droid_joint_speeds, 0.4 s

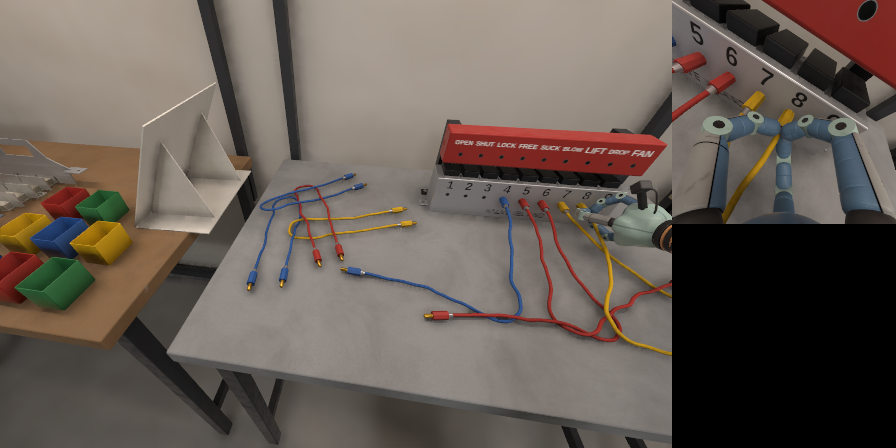R joints 39 29 83 96 51 -18, 669 -285 922, 90 23 -38, 21 -97 -9, 4, tips 0 -13 132, 5 3 130, -10 6 133. Torso joints 66. Base. Camera 90 223 1318, 75 11 -66, 14 -99 0

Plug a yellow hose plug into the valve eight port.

[-0.01, -0.01, 0.03, 0.02, -0.01, -0.03, 1.00, 0.000, 0.000, 0.000, 0.000, 0.000, 0.000, 0.000, 0.000, 0.000, 0.000, 0.000, 0.000, 0.000]
